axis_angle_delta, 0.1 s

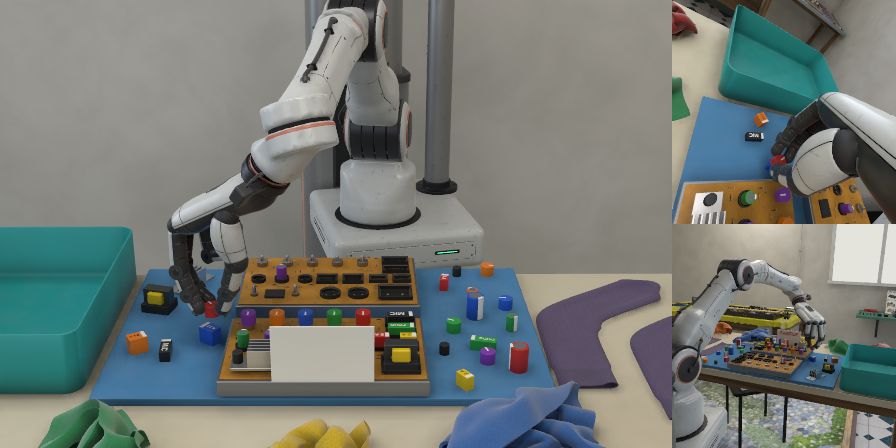R 621 -363 87, 0 0 -100, -63 -77 0, 10, tips 21 52 176, 34 83 178, 9 83 178, -14 57 86, -30 57 78. Base. Camera 1850 -422 684, -91 17 -37, 19 98 -1

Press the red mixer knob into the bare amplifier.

position: -1.6 2.1 0.8; rotation: 0.00 0.00 1.00 12.0; gripper: 0.0; thumb: 0.3 2.8 -1.1; index: -0.3 -1.4 -0.5; middle: -0.1 -1.4 -0.6; ring: 0.0 0.1 -0.4; little: 0.0 0.1 -0.2
base: 0.0 0.0 0.0
